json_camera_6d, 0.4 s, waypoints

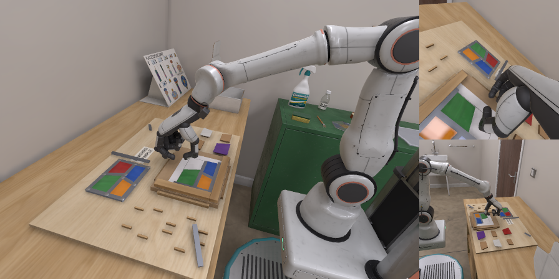R -102 67 701, 9 87 49, -99 1 15, 13, tips 24 42 154, 25 90 157, 9 62 105, -14 57 94, -31 55 84. Base. Camera 484, 12 -85 -51
{"arm": {"position": [-0.102, 0.067, 0.701], "rotation": [-0.125, 0.496, -0.859, -0.988, 0.012, 0.151], "gripper": 0.013, "thumb": [0.024, 0.042, 0.154], "index": [0.025, 0.090, 0.157], "middle": [0.009, 0.062, 0.105], "ring": [-0.014, 0.057, 0.094], "little": [-0.031, 0.055, 0.084]}, "base": [0.000, 0.000, 0.000]}

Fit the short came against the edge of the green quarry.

{"arm": {"position": [-0.161, 0.010, 0.785], "rotation": [0.003, 0.520, -0.854, -1.000, 0.015, 0.006], "gripper": 0.005, "thumb": [0.024, 0.047, 0.155], "index": [0.025, 0.086, 0.157], "middle": [0.009, 0.062, 0.106], "ring": [-0.014, 0.057, 0.095], "little": [-0.030, 0.055, 0.084]}, "base": [0.000, 0.000, 0.000]}
